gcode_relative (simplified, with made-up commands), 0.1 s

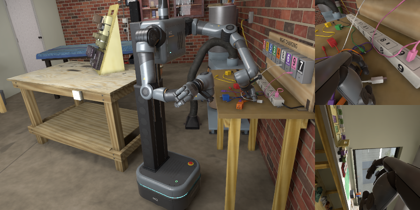R 385 -487 1055, -59 -65 -49, 45 -76 47, 16, tips 17 24 107, 26 69 109, 6 44 75, -13 40 67. L 589 146 872, 42 5 -90, 30 -95 8, 14, tips 17 -25 107, 26 -68 109, 6 -44 75, -13 -40 66. Base. Camera 843 -1241 1438, -54 75 -39, 83 56 -8

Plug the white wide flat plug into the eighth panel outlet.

T2 G91 G1 X0.0 Y0.1 Z-2.6 A0.0 B0.0 C0.0 S14.7
